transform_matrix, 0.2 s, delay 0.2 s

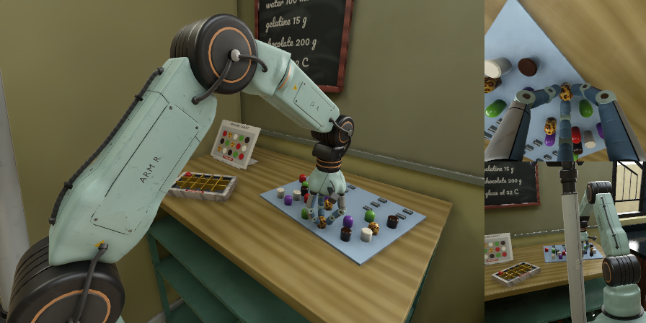R 519 -81 40, 1 0 -100, -14 99 0, 20, tips 0 -16 147, 16 9 147, -17 10 147. Base. Camera -34 -344 454, 64 67 -39, 71 -70 -3
matrix: -0.991 -0.135 0.005 0.519 -0.135 0.991 -0.002 -0.081 -0.005 -0.002 -1.000 0.040; gripper: 0.020; thumb: 0.000 -0.016 0.147; index: 0.016 0.009 0.147; middle: -0.017 0.010 0.147
base: 0.000 0.000 0.000

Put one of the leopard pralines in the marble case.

matrix: -0.991 -0.135 0.005 0.519 -0.135 0.991 -0.002 -0.080 -0.005 -0.002 -1.000 0.056; gripper: 0.004; thumb: 0.000 -0.011 0.146; index: 0.012 0.007 0.145; middle: -0.010 0.006 0.145
